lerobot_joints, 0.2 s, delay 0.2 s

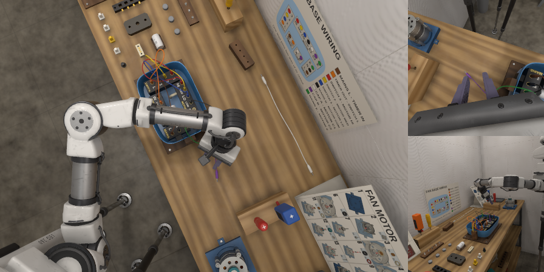R joints -37 102 93 99 -129 -97 -67, 635 -127 1010, -49 -5 -87, -10 100 0, 30. Torso joints 672. Base. Camera 621 -109 1943, 8 5 -100, 58 -82 0
{"j1.pos": -37.1, "j2.pos": 102.4, "j3.pos": 92.8, "j4.pos": 99.4, "j5.pos": -129.0, "j6.pos": -96.7, "j7.pos": -67.5, "grip.pos": 27, "t1.pos": 671.6, "forward.pos": 0.0, "left.pos": 0.0, "turn_left.pos": 0.0}

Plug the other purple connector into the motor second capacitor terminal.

{"j1.pos": -32.4, "j2.pos": 93.3, "j3.pos": 98.7, "j4.pos": 91.0, "j5.pos": -136.1, "j6.pos": -94.4, "j7.pos": -72.2, "grip.pos": 27, "t1.pos": 671.9, "forward.pos": 0.0, "left.pos": -0.1, "turn_left.pos": 0.0}
